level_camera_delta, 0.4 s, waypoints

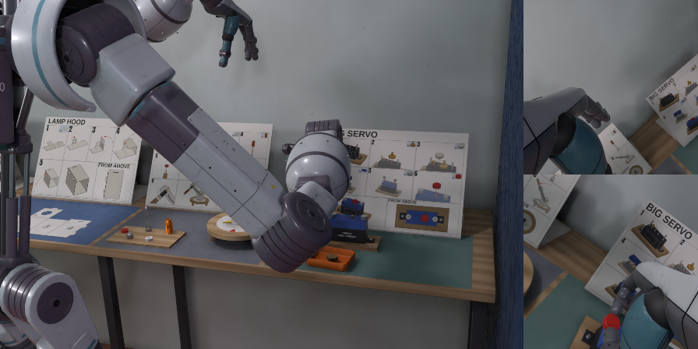R 152 589 1533, 0 100 -1, 32 1 95, 9, tips 24 37 133, 27 78 135, 9 55 79. L -73 191 1644, 0 100 0, -52 0 -85, 119, tips 21 14 152, 30 -130 154, 6 -130 154. Base. Camera 704, -1 31 95, 100 5 0

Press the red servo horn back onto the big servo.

R567506487500501501491t500503499i500497499m500499501 L500500500500500500500 B500500500
